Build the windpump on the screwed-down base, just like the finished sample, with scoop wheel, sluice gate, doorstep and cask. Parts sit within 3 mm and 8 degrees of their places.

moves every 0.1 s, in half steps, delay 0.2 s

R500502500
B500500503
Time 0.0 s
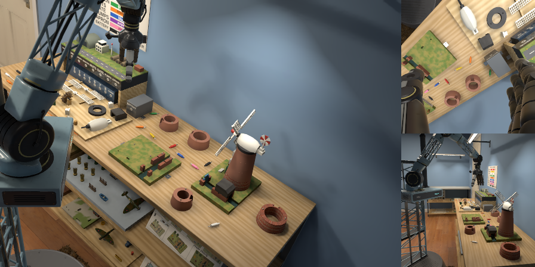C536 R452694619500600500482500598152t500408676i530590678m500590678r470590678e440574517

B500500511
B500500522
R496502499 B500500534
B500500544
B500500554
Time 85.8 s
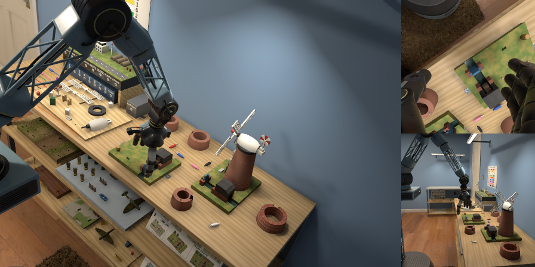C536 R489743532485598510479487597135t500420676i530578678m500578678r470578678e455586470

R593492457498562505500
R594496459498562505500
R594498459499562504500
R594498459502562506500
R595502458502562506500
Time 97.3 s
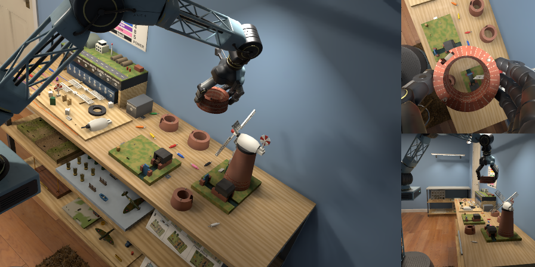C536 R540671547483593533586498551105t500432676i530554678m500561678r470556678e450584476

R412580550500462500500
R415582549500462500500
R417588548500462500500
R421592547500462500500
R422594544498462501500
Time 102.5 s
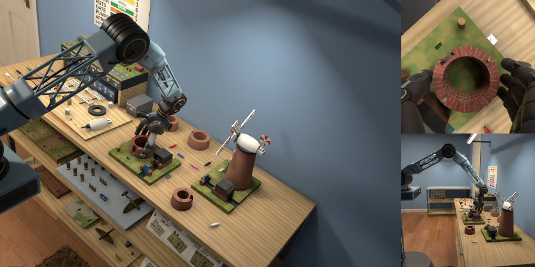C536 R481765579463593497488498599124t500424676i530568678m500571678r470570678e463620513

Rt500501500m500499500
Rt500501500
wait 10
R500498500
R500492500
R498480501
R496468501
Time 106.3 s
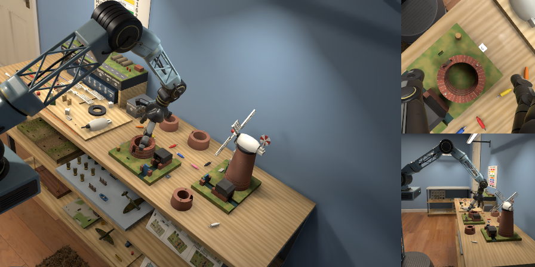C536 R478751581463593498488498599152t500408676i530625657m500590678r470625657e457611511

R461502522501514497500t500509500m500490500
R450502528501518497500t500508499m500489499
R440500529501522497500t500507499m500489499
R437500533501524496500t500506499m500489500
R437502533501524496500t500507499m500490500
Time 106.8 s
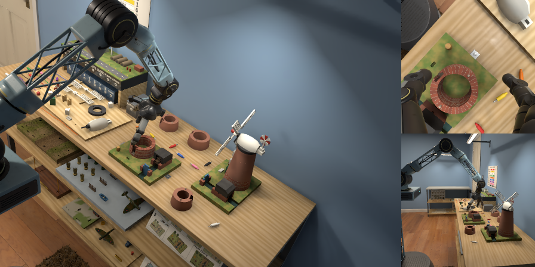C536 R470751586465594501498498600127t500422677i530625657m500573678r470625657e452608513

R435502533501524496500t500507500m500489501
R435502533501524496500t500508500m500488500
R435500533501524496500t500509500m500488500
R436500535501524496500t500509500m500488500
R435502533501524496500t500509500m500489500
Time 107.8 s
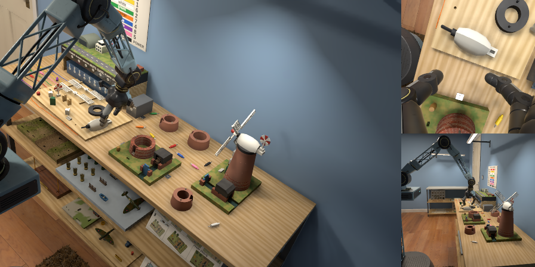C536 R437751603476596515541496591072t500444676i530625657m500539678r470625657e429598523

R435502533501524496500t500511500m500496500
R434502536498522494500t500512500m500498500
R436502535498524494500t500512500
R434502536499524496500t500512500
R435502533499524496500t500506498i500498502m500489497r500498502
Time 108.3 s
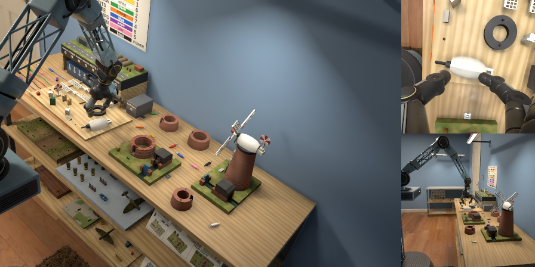C536 R421751612483597518559496580047t500458676i530625657m500529678r470625657e414597530

R438502534499524496500t500501500i500501500m500499500r500500501
R434504536499524496500t500502500m500501500
R434504536498524494500t500502501
R436504535496524495500
R434504536497524497500r500501499
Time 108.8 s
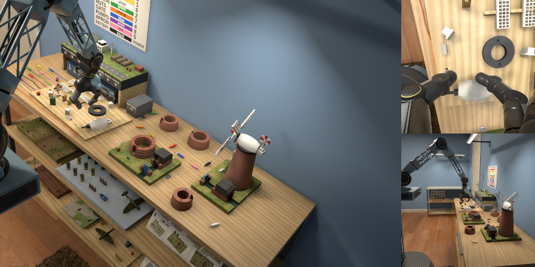C536 R404751621490598519575495565034t500467676i530625657m500525677r470625657e394597537

R436506535497522497500t500501500
R435506533499522496500
R434506536499524496500r500502498
R436506535497524497500
R436506535497524497500
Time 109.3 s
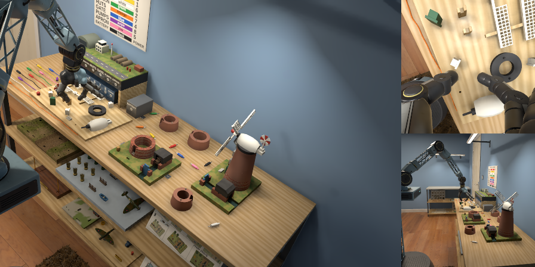C536 R388752630496598518587495548034t500470676i530624657m500527678r470623658e373601542

R436506535497524497500
R434508536497524497500
R438510534497522497500
R444510533497520497500
R454512527497518499500
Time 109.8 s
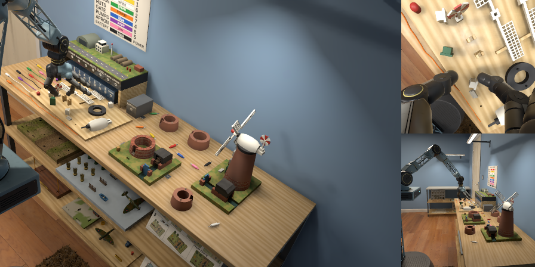C536 R371753639502599514596494528034t500470676i530624657m500527678r470623659e353609546

R465514521499514498500
R476516515499510498500
R484516508500506500500
R493512505
R500508500
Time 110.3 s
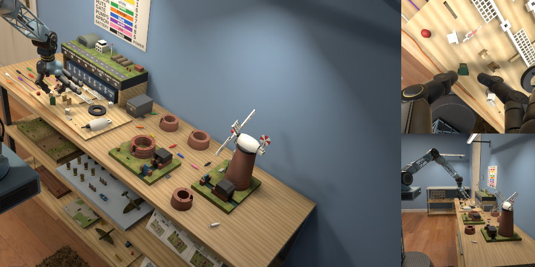C536 R360756645506599511599493514034t500470676i530624657m500527678r470623659e342618548

R502506499
hold
hold
hold
hold
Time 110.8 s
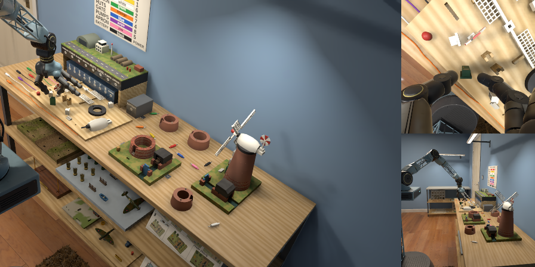C536 R359758646505599512599493513034t500470676i530624657m500527678r470623659e341620549

hold
R500506500
R500510500e490496495
R498518501e490500497
R497524499
R497528499
R500526500502498499500
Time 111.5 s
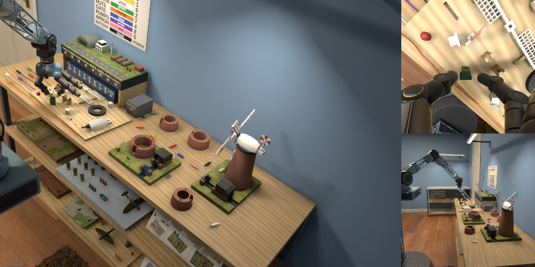C536 R359759646505599512599493513034t500470676i530624657m500527678r470623659e340621549

R498522501
R500516500
hold
hold
hold
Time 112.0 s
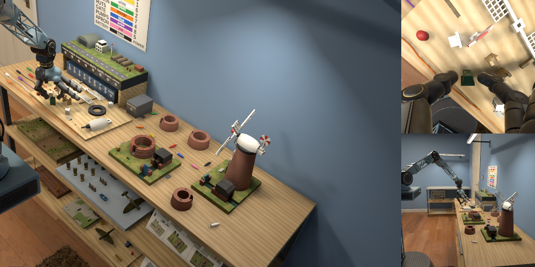C536 R358765646506599512599493514034t500470676i530624657m500527678r470623659e340624551

hold
Rt500502500m500499501r500502498
Rt500506500m500496501
Rt500509500m500492500
Rm500494500
Rm500494500
Rm500498500
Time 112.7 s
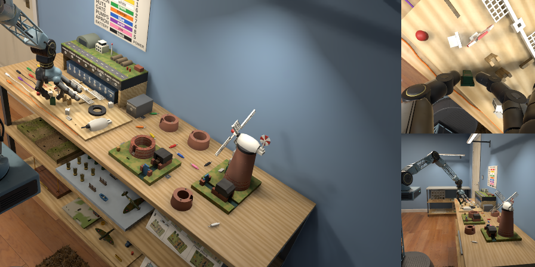C536 R358765646506599512599493514023t500476676i530624657m500522678r470622659e340624551

Rt500507497i500499501m500489496r500501499
Rt500502500i500500499m500498500r500503497
Rt500503499m500495499r500503497
Rt500509497i500498502m500486495r500500499
Rt500516494i500496503m500476489r500496503
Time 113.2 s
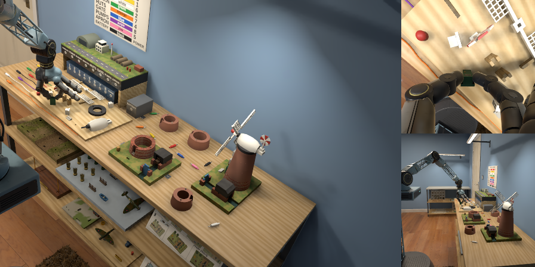C536 R358765646506599512599493514015t500480676i530622659m500518678r470621660e340624551

Ri500494505r500493505
Ri500492506m500479490r500494505
Rt500513495i500494504m500480492r500496503
Rt500512495m500482492
Rt500511496i500495503m500482493r500498501
Ri500494504m500483493
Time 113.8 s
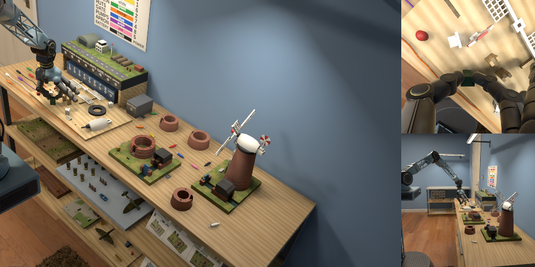C536 R358765646506599512599493514012t500481675i530610669m500516678r470610669e340624551

R499502498t500510496i500493504m500484493
R501502497r500496502
Rm500484494r500495503
Ri500497501r500495503
Ri500496502r500495503
hold
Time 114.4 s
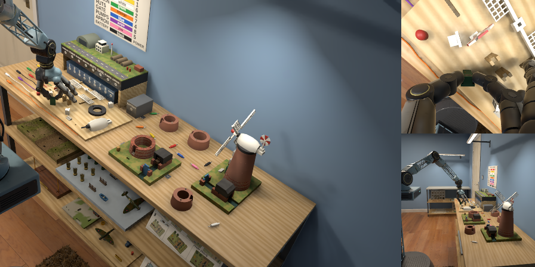C536 R358765646506599512599493514012t500481675i530602673m500517678r470605672e340624551

R500500500i500496502m500485494r500498501
R500498500
R500490500
R499482498
R499474498t500509497i500498500r500499500
R500470500
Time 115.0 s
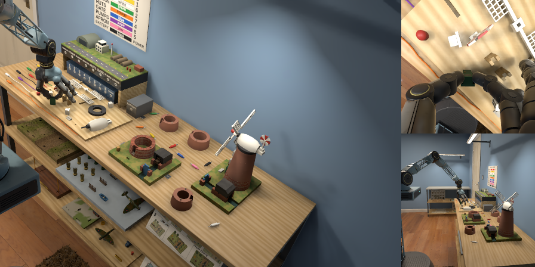C536 R358764646506599512599493514013t500481675i530596676m500517678r470600674e340623551

R501470502
R500478500r500497501
R499488498m500486494r500496501
R500496500r500496502
hold
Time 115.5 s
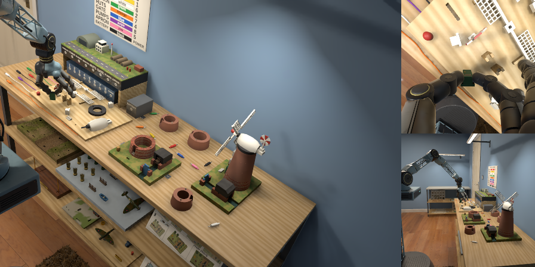C536 R358757646506599512599493514013t500481676i530594676m500517678r470599675e340619548

hold
hold
R508496493498494501500
R520492485498488501500
R538484474499478503500
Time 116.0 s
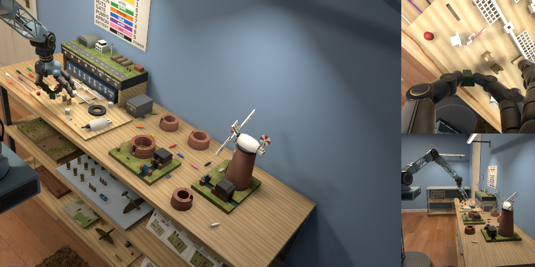C536 R358756646506599512599493514013t500481676i530594676m500517678r470595677e340619548

R554480462499468504500
R573476449499456504500
R588474437498448505500
R595474433496442506500
R599478431496440506500
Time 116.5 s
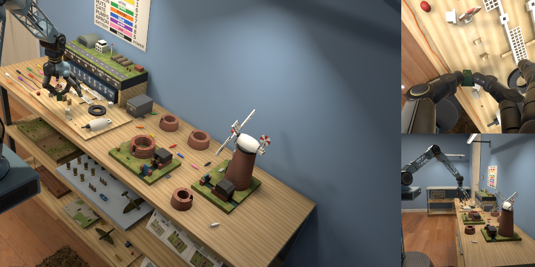C536 R371752637500599512591495541013t500481676i530594676m500517678r470595677e353609545

R601482431495440504500
R604484428493440505500
R606486427493438505500
R608490426493438505500e590470460
R606492427492438503500
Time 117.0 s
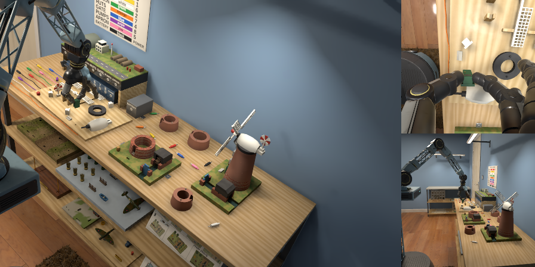C536 R396746619492599506558499582013t500481676i530594676m500517678r470595677e382596538

R602496428492438503500
R604498428492438501500
R606502427492438501500
R604502428491438499500
R602502428493440498500
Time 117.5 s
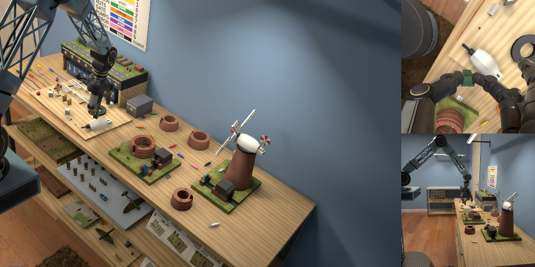C536 R423744600489599496505505600013t500481676i530594676m500517678r470595677e404593530

R603502426493440498500
R603502426493438498500
R600504429494440496500
R597504432494442496500
R583504439496448495500
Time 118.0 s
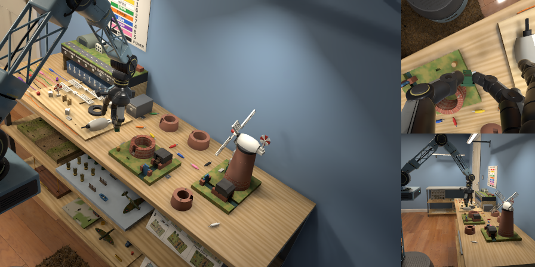C536 R450744581496599486452511587013t500481676i530594676m500517678r470595677e420592522

R569506450496458495500
R551510463497470497500
R534514475497480497500
R519516487499488498500
R507514495
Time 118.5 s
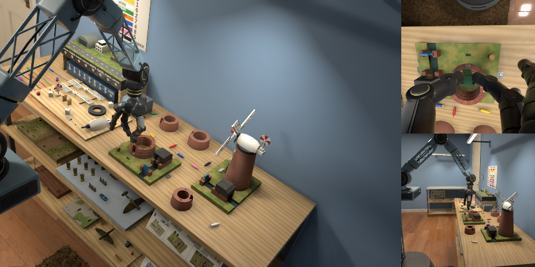C536 R469745568504598483424514563013t500481676i530594676m500517678r470595677e429591515

R501510497
R499508498
hold
hold
hold
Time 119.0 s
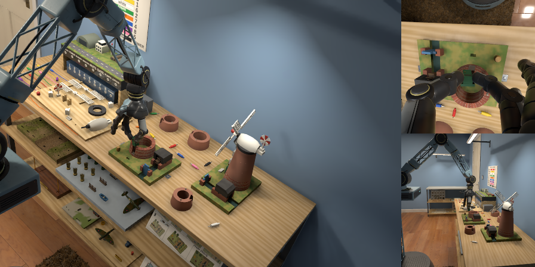C536 R470748567506598483422515560013t500481676i530594676m500517678r470595677e430592516

R501506502
R499510503499500498500
R499514503497502499500
R497516503497502499500
R498516505
R498512505
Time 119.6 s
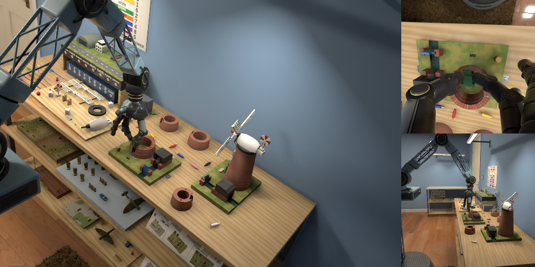C536 R470750567506598482422516561013t500481676i530594676m500517678r470595677e430593517

R495508504
R495506504
hold
R498504501503500503500
R502504499504500505500
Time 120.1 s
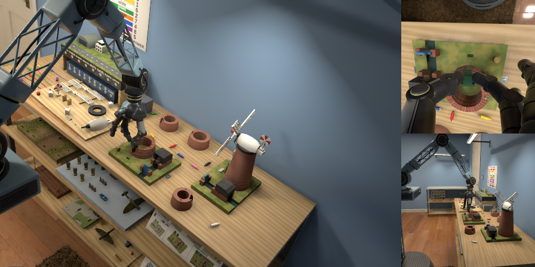C536 R469752568506598482422517561013t500481676i530594676m500517678r470595677e430595519

R503502497506500506500
R504504499507500508500
R503502497507500508500
R503504497505500509500
R503504497505500509500
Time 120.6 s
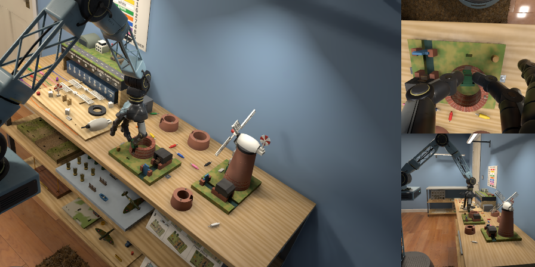C536 R469752568502599486422510561013t500481676i530594676m500517678r470595677e434595516

R505504496508500510500
R507504495508500510500
R504506494508500510500
R503506497508500510500
R505504496507500508500
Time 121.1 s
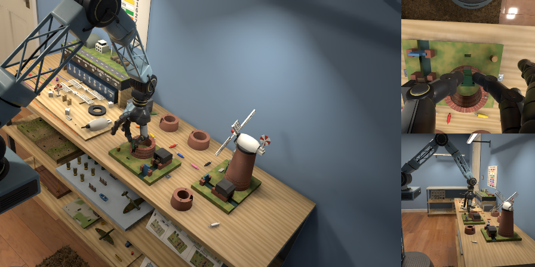C536 R470752567494599491421501561013t500481676i530594676m500517678r470595677e440595511

R506502498506500506500e505488479
R502502499
hold
hold
hold
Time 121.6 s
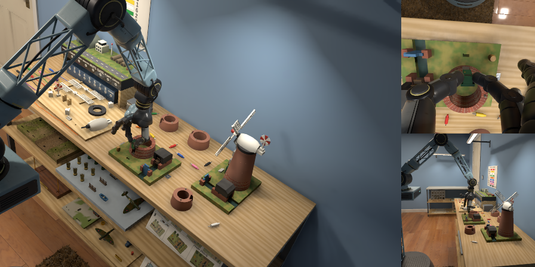C536 R471753567489599496421494561013t500481676i530594676m500517678r470595677e445596507

R500506500
R500508500
R500512500
R500514500
R499518498
R500518500
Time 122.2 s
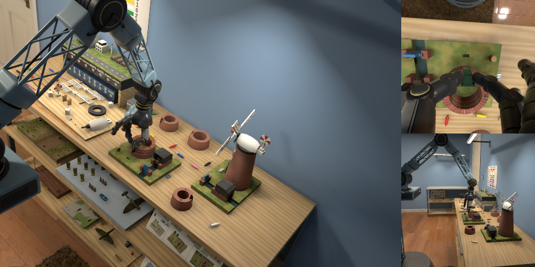C536 R471754567489599496421494561013t500481676i530594676m500517678r470595677e445596507

R500518500
R500514500
R500510500
R500506500
hold
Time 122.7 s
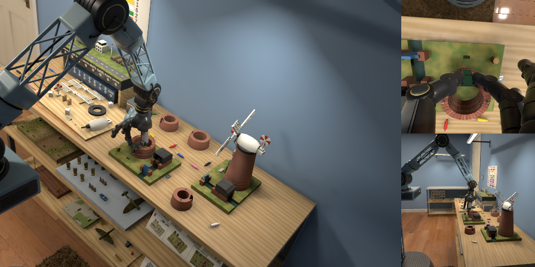C536 R471758567489599496421494561013t500481676i530594676m500517678r470595677e446599509

hold
hold
Rt500505498m500493497
Rt500501500m500499500
Rt500499500m500501500
Rt500499500
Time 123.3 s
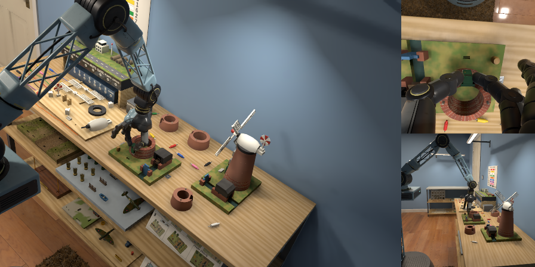C536 R471758567489599496421494561013t500481676i530594676m500517678r470595677e447599509

Rt500499500
Rt500499500i500502499m500501500r500502499
Rt500495500i500504498m500505500r500504498
Rt500492500i500516491m500508500r500516491
R500504500501500502500i500520489m500506500r500520488
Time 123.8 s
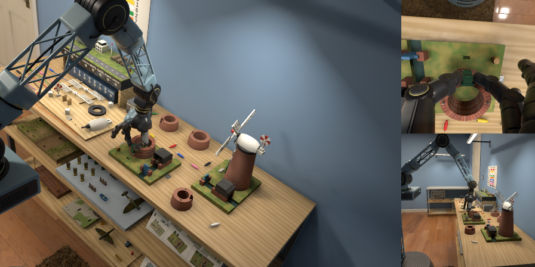C536 R471758567489599496421494561017t500479676i530595676m500519678r470595676e447599509

Rt500496500i500517490r500519487
R502502499t500499500i500515490r500515489
Ri500510492r500510492
Ri500507494r500507495
Ri500503497
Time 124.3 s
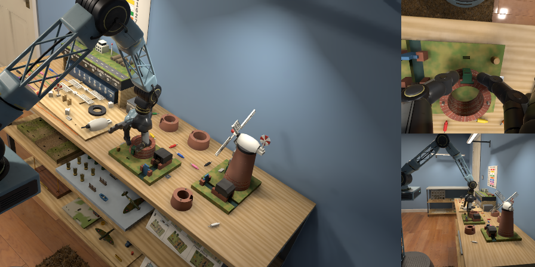C536 R471758567488599496421493561031t500472676i530619662m500526678r470620661e447599509

Ri500505496
R500500500i500505496
R500492500i500504496
R500482500i500501499
R500472500i500502498
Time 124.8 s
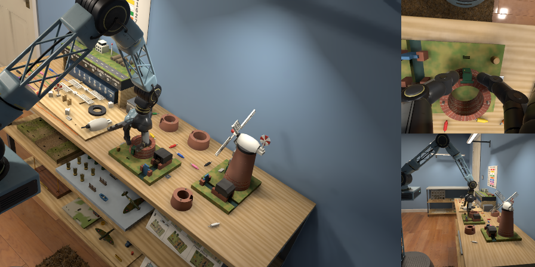C536 R471758567488599496421493561031t500472676i530624658m500526678r470624657e447599509

R500466500
R500466500
R498472501
R498484501
hold
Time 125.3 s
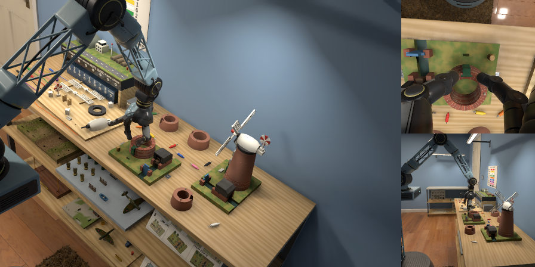C536 R471750567488599496421493561031t500472676i530623659m500526678r470624657e445595506

hold
hold
R500502500t500497501i500501499m500503501r500499501
Rt500482505i500493505m500518504r500491507
Rt500458506i500482513m500536505r500479515
Rt500442500i500474516m500553501r500476516
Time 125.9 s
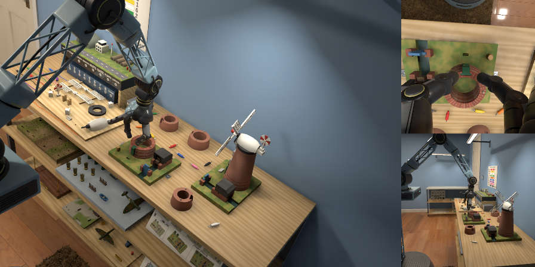C536 R471748567488599496421493561033t500471677i530622659m500527679r470624658e444593505

Rt500451495i500482510m500549496r500475514
Rt500468493i500492503
Rt500486495i500501498
Rm500504498
hold
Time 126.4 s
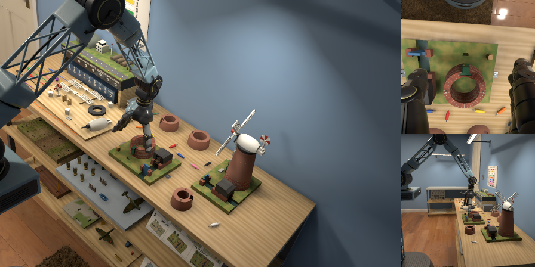C536 R471748567488599496421493561152t500411677i530590680m500588679r470593677e444593505

R503500501500502500500t500502499i500498497m500497499r500496500
R508498506500508500500t500505500i500494498m500494500r500492500
R519494510500516500500t500509500i500490498m500491500r500490500
R529492517500526500500t500510500i500493498m500490500r500490500
R540488524498538501500t500510500i500493499m500489500r500490500
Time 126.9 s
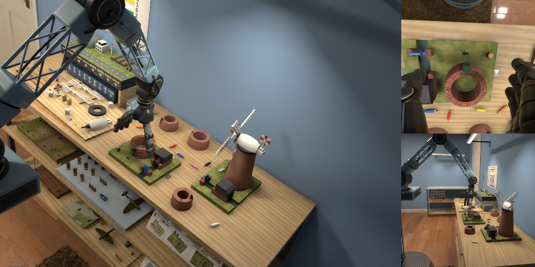C536 R472748567488599496424493564150t500412676i530584680m500585678r470585678e444593505

R551486531498548501500t500508499i500497499m500496499r500496499
R559486536498554501500i500497499m500496499r500496499
R566488538498558501500t500499500i500497500m500498500r500498500
R567490540499560503500t500500499i500497500m500498500
R567492540499562503500t500498500i500499500m500499500r500498500
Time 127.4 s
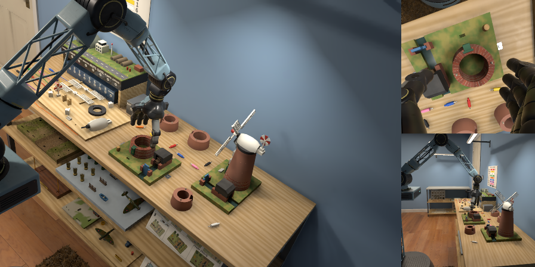C536 R484744575486599500454494589126t500424676i530575678m500574678r470574678e445596507

R567494540499560503500t500505501i500497501m500496501r500496501
R569494539499560503500t500502500i500499500m500500501r500500499
R569496539499560503500m500501500r500501500
R567500540501562502500
R568504542501560502500
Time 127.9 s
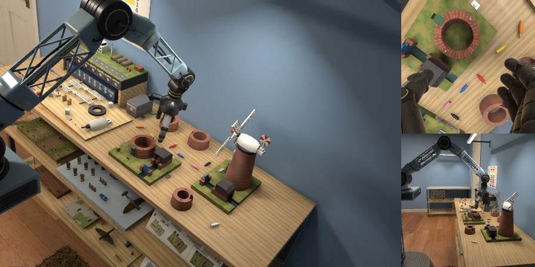C536 R501741585485599506507495600123t500425677i530572679m500572679r470571678e449605513

R567508540501560502500i500501500
R567512540501560502500
R567516540503560501500
R566520538502560499500
R564522539502562499500
